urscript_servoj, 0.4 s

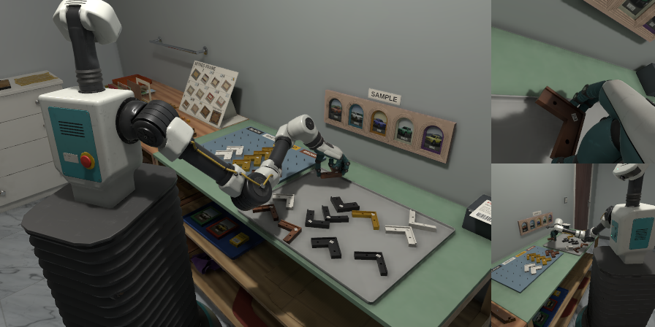R joints 22 40 89 6 -87 58, 487 -565 61, 0 -3 -100, 45 -89 2, 69, tips 15 6 125, 24 90 126, 6 90 125, -10 42 56, -22 42 51. Torso joints 268. Base. Camera -708 -773 754, 80 36 -47, 38 -92 -6
servoj([0.3913, 0.7048, 1.5544, 0.1089, -1.5153, 1.0207])
rq_move(72)
set_thumb([0.015, 0.006, 0.125])
set_index([0.024, 0.090, 0.126])
set_middle([0.006, 0.090, 0.125])
set_ring([-0.010, 0.042, 0.056])
set_little([-0.022, 0.042, 0.051])
set_torso([0.268])
set_base([0.000, 0.000, 0.0000])

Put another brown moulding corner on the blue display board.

servoj([0.3542, 0.6962, 1.6494, 0.2179, -1.4137, 0.7928])
rq_move(111)
set_thumb([0.017, 0.042, 0.119])
set_index([0.023, 0.073, 0.125])
set_middle([0.005, 0.071, 0.122])
set_ring([-0.010, 0.042, 0.057])
set_base([0.000, 0.000, 0.0002])
